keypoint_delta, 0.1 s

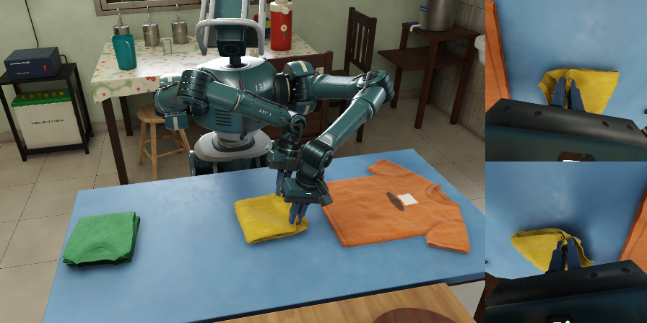R 88 729 1025, -18 94 -29, 95 24 18, 7. L 116 731 899, -23 97 3, -96 -22 -18, 7. Base. Camera 1578, -2 52 86, 100 4 0

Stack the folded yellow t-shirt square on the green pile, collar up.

R501502499505501502496499500 L502501501495499499504501500
